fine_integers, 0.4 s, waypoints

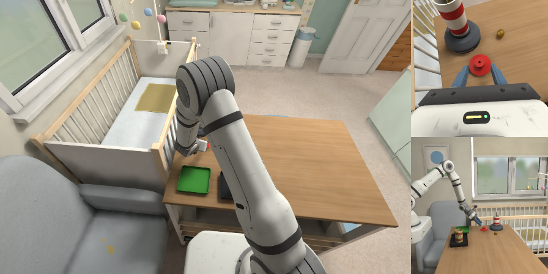R 592 229 69, 67 -16 -72, -24 -97 -1, 52. Base. Head 4 49. Camera 2 156 787, 66 5 -75, 8 -100 0
59152,22895,6883,28149,-3498,11362,5193,0,0,0,776,8503

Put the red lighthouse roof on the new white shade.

59804,22746,6339,28154,-3515,11341,5193,10,0,0,776,8500
